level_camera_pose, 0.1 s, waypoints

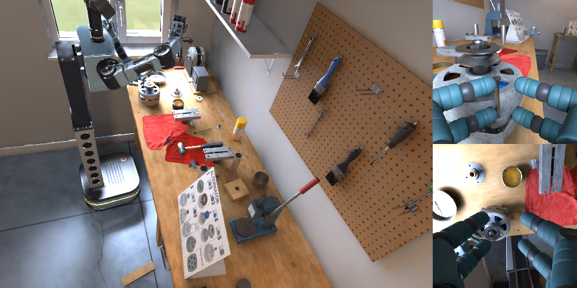R -83 894 1520, 0 100 0, 23 0 -97, 34, tips 19 -25 131, 19 25 131, -19 24 131, -19 -25 131. L -311 1169 1564, 54 4 -84, -84 -2 -54, 16, tips 19 16 109, 19 -16 109, -19 -16 109, -19 15 109. Base. Camera 1281, 14 72 68, 98 -19 0
R479724630500600500523500403034t500500500i500500500m500500500r500500500 L422792641554504416416498446016t500500500i500500500m500500500r500500500 B500500500

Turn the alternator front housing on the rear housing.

R479724630499600500523500403035i500501500 L423791641554503416416499446017m500501500 B500500499
